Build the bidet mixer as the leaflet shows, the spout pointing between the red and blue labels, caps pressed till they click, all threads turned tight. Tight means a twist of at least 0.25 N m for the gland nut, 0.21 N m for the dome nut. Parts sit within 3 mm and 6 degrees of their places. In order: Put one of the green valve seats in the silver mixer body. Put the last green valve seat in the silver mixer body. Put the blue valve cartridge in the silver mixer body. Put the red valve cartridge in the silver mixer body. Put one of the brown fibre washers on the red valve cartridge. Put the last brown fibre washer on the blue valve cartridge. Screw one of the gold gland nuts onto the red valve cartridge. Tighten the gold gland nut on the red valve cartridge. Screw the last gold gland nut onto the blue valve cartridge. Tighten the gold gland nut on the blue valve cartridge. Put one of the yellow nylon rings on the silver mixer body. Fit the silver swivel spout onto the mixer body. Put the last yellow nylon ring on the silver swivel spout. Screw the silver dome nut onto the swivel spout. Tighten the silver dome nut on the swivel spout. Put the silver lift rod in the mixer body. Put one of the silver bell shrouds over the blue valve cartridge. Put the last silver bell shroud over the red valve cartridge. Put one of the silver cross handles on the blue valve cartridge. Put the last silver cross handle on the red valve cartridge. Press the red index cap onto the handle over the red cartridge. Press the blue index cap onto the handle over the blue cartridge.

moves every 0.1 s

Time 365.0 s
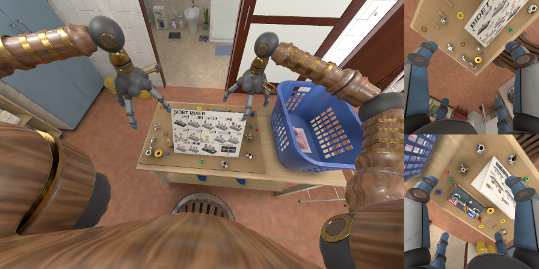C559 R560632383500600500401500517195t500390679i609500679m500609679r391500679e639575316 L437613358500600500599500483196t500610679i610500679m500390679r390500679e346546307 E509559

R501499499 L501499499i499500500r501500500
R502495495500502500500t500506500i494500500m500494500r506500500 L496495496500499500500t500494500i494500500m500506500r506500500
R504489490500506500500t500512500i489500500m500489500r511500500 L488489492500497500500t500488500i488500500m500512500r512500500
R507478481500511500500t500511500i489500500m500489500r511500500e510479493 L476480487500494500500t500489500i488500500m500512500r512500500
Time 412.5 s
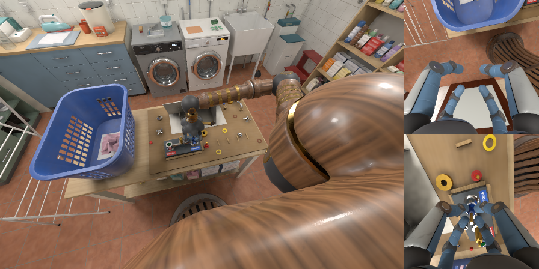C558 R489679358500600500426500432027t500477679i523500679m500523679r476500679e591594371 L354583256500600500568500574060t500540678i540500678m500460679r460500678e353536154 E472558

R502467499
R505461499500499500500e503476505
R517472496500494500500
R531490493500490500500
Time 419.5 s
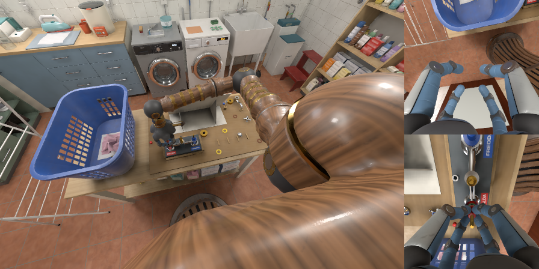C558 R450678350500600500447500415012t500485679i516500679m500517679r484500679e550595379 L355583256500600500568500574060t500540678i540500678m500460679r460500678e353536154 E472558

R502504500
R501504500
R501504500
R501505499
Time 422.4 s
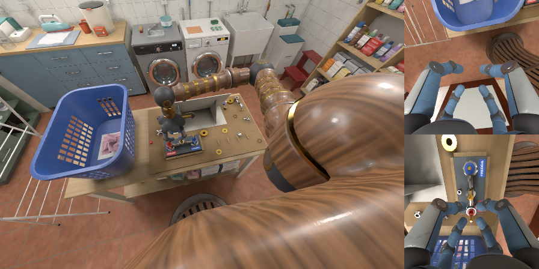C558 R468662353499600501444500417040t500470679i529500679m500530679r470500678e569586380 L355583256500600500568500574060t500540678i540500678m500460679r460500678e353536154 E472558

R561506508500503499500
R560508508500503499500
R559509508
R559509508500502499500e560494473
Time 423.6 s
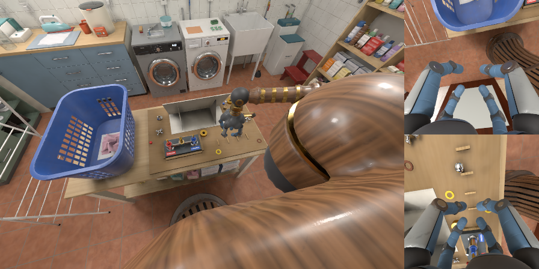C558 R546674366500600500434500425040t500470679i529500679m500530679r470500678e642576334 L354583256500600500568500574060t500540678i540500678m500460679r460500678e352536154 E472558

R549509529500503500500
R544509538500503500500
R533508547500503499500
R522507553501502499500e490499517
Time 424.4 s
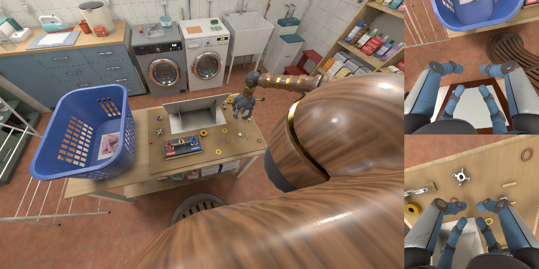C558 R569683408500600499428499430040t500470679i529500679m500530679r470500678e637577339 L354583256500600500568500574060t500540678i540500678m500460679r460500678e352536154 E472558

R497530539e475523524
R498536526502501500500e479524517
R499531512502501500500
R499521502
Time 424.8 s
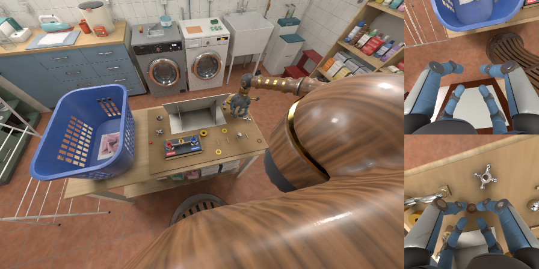C558 R569696421500600499427499432040t500470679i529500679m500530679r470500678e629586346 L354583256500600500568500574060t500540678i540500678m500460679r460500678e352536154 E472558

R498510498
R499503498
hold
hold
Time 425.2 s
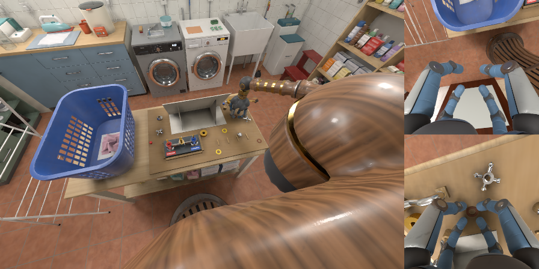C558 R568701421500600500427500432040t500470679i529500679m500530679r470500678e628588347 L354583256500600500568500574060t500540678i540500678m500460679r460500678e352536154 E472558

hold
hold
R499499499
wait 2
R500499499
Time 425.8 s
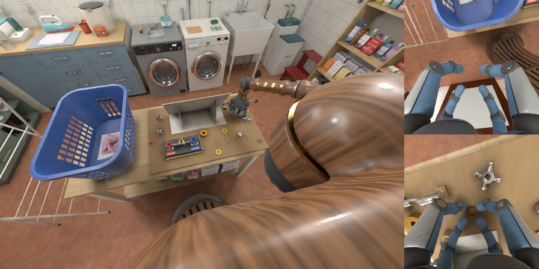C558 R568701421500600500427500432040t500470679i529500679m500530679r470500678e628588347 L354583256500600500568500574060t500540678i540500678m500460679r460500678e352536154 E472558

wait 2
R500503498t500506499i495500500m500495500r504500500
R499507498
R499505499t500506500i495500500m500495500r504500500
R500501499t500504500i495500500m500494500r504500500
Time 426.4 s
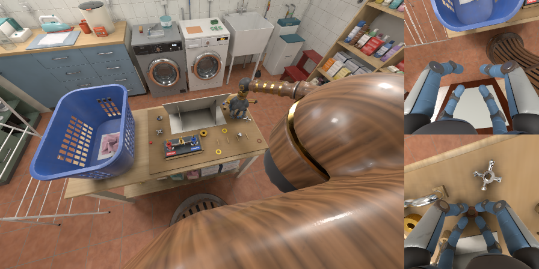C558 R568702421500600500427500432030t500476679i525500679m500525679r474500679e628590347 L354583256500600500568500574060t500540678i540500678m500460679r460500678e352536154 E472558

Rt500504500i495500500m500495500r504500500
Rt500505500i495500500m500494500r504500500
Rt500505500i495500500m500494500r505500500
Rt500505500i495500500m500494500r505500500
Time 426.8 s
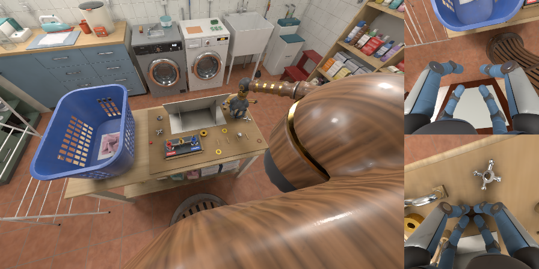C558 R567702421500600500427500432020t500481679i520500679m500521680r478500679e628590347 L354583256500600500568500574060t500540678i540500678m500460679r460500678e352536154 E472558

Rt500505500i494500500m500493499r505500500
Rt500505500i494500500m500492499r505500500
Rt500499500i497500500m500496500r500500499
Rt500503498i495500497m500494497r505500497
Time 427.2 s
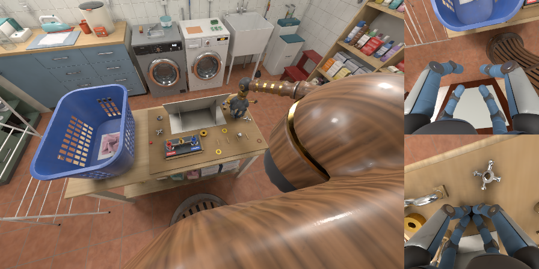C558 R568702421500600500427500432013t500484680i516500680m500517681r481500680e628589347 L354583256500600500568500574060t500540678i540500678m500460679r460500678e352536154 E472558

Rt500506496i492500494m500491494r509500495
Rr509500496
R501500499
R501496499t500506497
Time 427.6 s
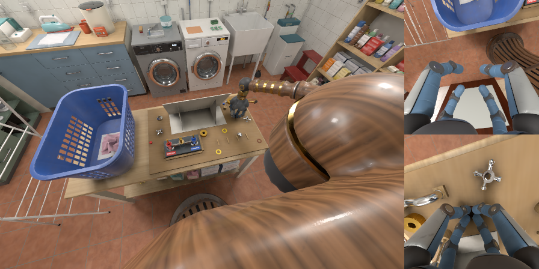C558 R568702421500600500427500432012t500484679i517499679m501516679r481500679e628589347 L354583256500600500568500574060t500540678i540500678m500460679r460500678e352536154 E472558

R501488498
R500477494
R500467481e513478493
R501462467
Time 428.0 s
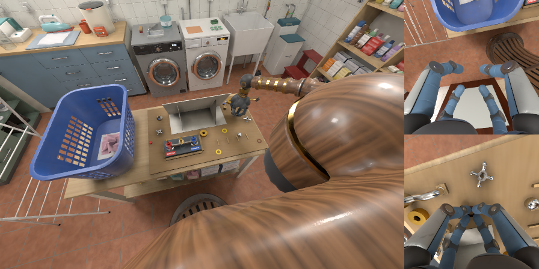C558 R567695419500600500427500432012t500484679i517499679m501516679r481501679e632583344 L354583256500600500568500574060t500540678i540500678m500460679r460500678e352536154 E472558

R502468452
R502478442
R499486438499500500500e522489471
R495490438e518491474
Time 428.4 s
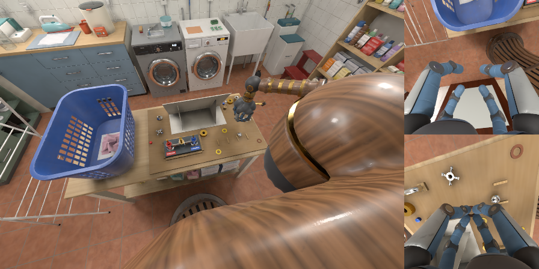C558 R568682394500600501427501432012t500484679i517499679m501516679r481501679e643576331 L354583256500600500568500574060t500540678i540500678m500460679r460500678e352536154 E472558

R484491441e511495483
R472489446
R460488455
R450488463
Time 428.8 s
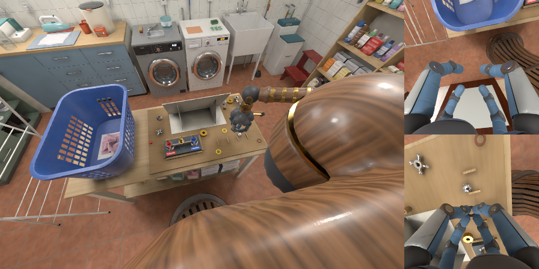C558 R556677371500600501426501432012t500484679i517499679m501516679r481501679e645575328 L354583256500600500568500574060t500540678i540500678m500460679r460500678e352536155 E472558

R444488472
R442488479
R441488484
R440488487
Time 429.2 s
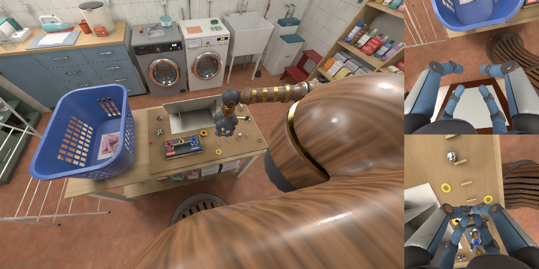C558 R533672362501600501426501432012t500484679i517499679m501516679r481501679e631582346 L354583256500600500568500574060t500540678i540500678m500460679r460500678e352536155 E472558

R439487489
R439488490e442509544
R440488491
R440488491
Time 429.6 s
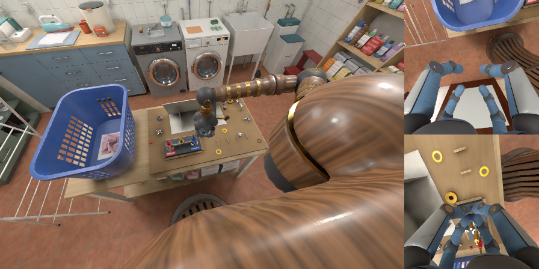C558 R503666357501600500426501432012t500484679i517499679m501516679r481501679e606586366 L354583256500600500568500574060t500540678i540500678m500460679r460500678e352536154 E472558

R440488490
R440488490
R440489490e433503520
R442491491e436500515
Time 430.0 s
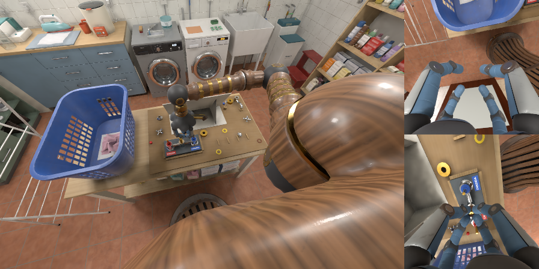C558 R475661353501600500426501432012t500484679i517499679m501516679r481501679e576589378 L354583256500600500568500574060t500540678i540500678m500460679r460500678e353536154 E472558

R448494492e444500510
R456498493e452502505
R466503495e464503502
R476507496
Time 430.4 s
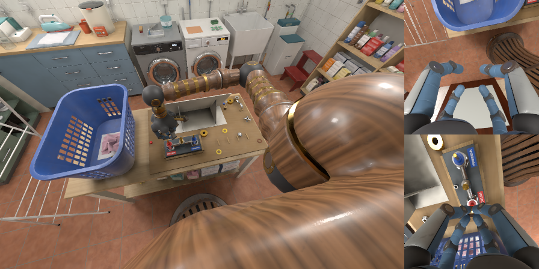C558 R455660350501600500427501432012t500484679i517499679m501516679r481501679e554589381 L355583256500600500568500574060t500540678i540500678m500460679r460500678e353536154 E472558

R487511498
R494512499
R499511500
R501508499
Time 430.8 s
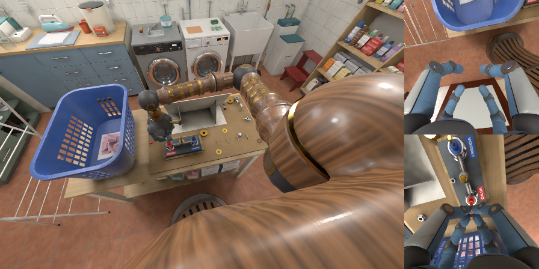C558 R450666350501600500427500432012t500484679i517499679m501516679r481501679e549592380 L355583256500600500568500574060t500540678i540500678m500460679r460500678e353536154 E472558

R501504499
hold
hold
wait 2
R502499500
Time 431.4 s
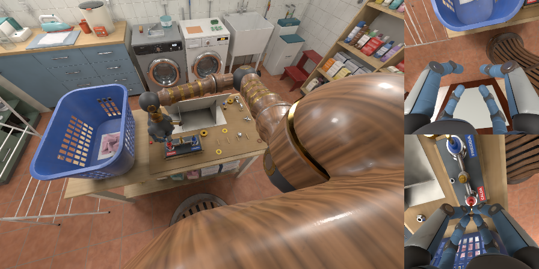C558 R450667349500600500427500432012t500484679i517499679m501516679r481501679e549593380 L355583256500600500568500574060t500540678i540500678m500460679r460500678e353536154 E472558

R503499500
hold
R502500500
hold
hold
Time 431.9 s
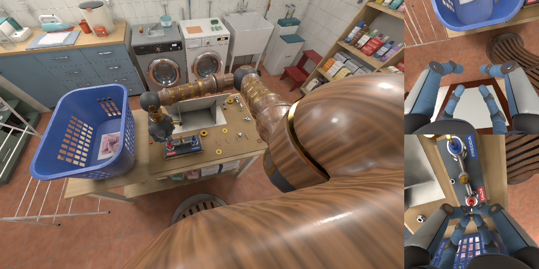C558 R450667350500600500427500432012t500484679i517499679m501516679r481501679e550593380 L355583256500600500568500574060t500540678i540500678m500460679r460500678e353536154 E472558

R501500499
R501503499
R502508499
R502513499
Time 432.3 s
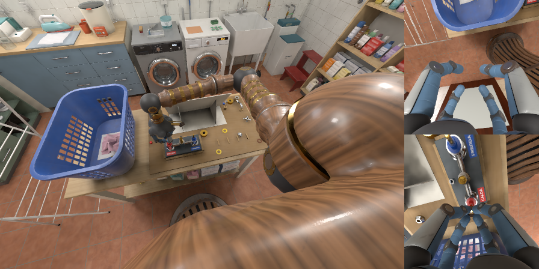C558 R450669350500600500427500432012t500484679i517499679m501516679r481501679e550594379 L355583256500600500568500574060t500540678i540500678m500460679r460500678e353536154 E472558

R501516499
R501517500
R501513500
R502508499
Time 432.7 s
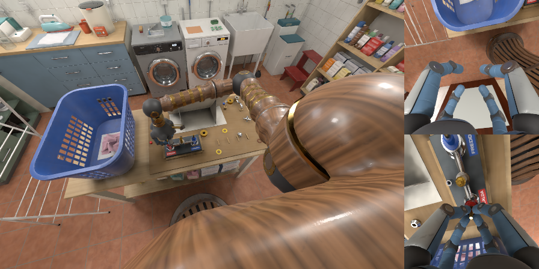C558 R450676349500600500427500432012t500484679i517499679m501516679r481501679e550598378 L355583256500600500568500574060t500540678i540500678m500460679r460500678e353536154 E472558

R502506499
R501506499
R501505500
R502504500
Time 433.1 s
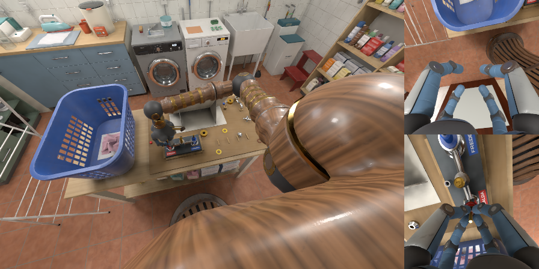C558 R450679349500600500427500432012t500484679i517499679m501516679r481501679e550599378 L355583256500600500568500574060t500540678i540500678m500460679r460500678e353536154 E472558

R502502500
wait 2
R501500500t500504497i494501496m499494496r506499496
R501501500t500497499i501501498m499501498r500499498
Rt500489500i510501500m499510500r492499500
